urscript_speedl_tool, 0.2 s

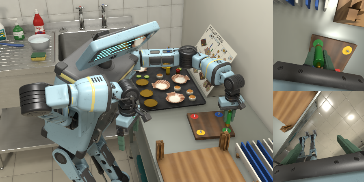R -42 902 1046, 0 100 0, -41 0 -91, 110. L 433 1096 1400, 0 100 0, -99 0 -11, 23. Base. Camera 2092, -1 55 83, 100 1 0

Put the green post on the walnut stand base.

speedl(in_tool([0.000, 0.000, 0.000, 0.00, 0.00, 0.00]), a=5) # right
rq_move(0) # right
speedl(in_tool([0.032, -0.006, 0.019, 0.00, 0.00, 0.00]), a=5) # left
rq_move(225) # left
set_base([0.000, 0.000, 0.00])
